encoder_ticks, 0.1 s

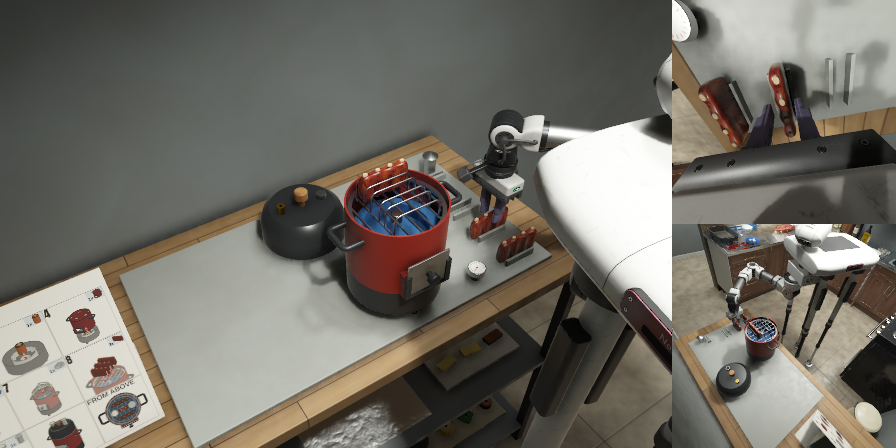R joints 66 92 -91 122 -89 88 -50, 651 -43 76, 0 -1 -100, 97 26 0, 30. Torso joints 680. Base. Camera -205 546 956, 71 -18 -68, -28 -96 -3
2804,3092,1011,3431,1032,3054,1479,30,680,0,0,2048

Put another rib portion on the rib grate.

2804,3089,1004,3431,1025,3050,1480,27,680,0,0,2048
